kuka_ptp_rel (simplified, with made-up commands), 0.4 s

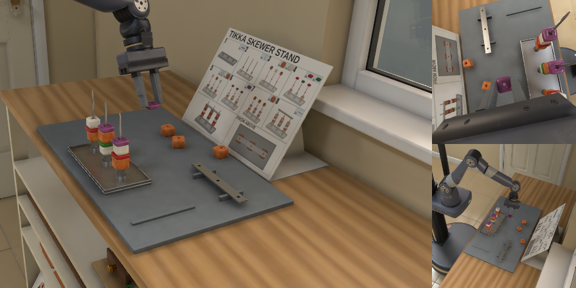R joints -8 42 71 -26 69 -79, 585 -17 151, 4 -40 -91, -99 -12 0, 30. Torso joints 532. Base. Camera 56 -1072 585, 51 75 -42, 84 -54 6

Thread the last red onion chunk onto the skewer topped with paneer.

PTP_REL {A1 -7.16, A2 -10.19, A3 8.57, A4 1.48, A5 5.58, A6 8.91}
GRIP(25.9)
